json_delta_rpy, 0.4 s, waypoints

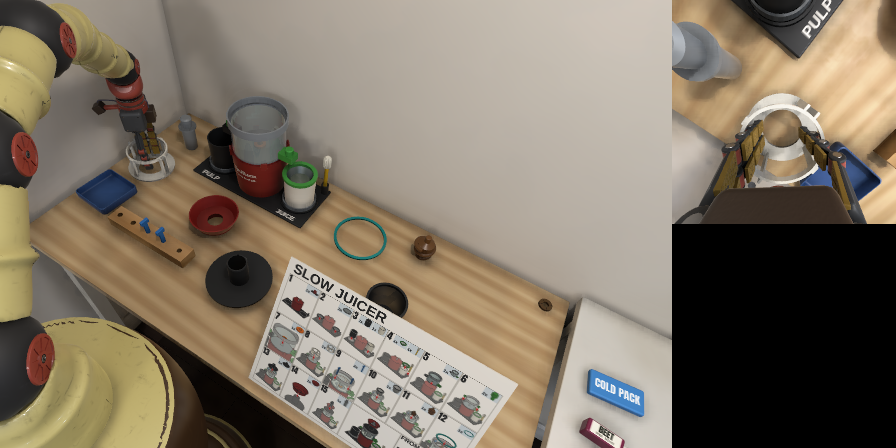R 673 381 40, -1 -1 -100, -85 -53 1, 65. Base. Camera 8 -369 904, 61 17 -78, 37 -92 9

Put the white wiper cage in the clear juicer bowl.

{"arm": {"position": {"x": -0.1, "y": -0.5, "z": 9.6}, "grip": 0.50}}
